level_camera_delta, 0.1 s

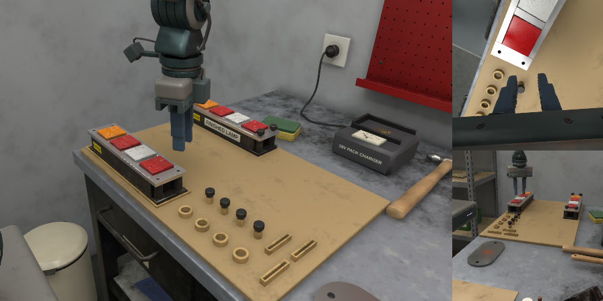R -63 292 573, 1 100 0, 26 0 97, 27. Base. Camera 415, 2 48 88, 100 -5 0

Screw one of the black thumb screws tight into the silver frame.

R533514478500480500500
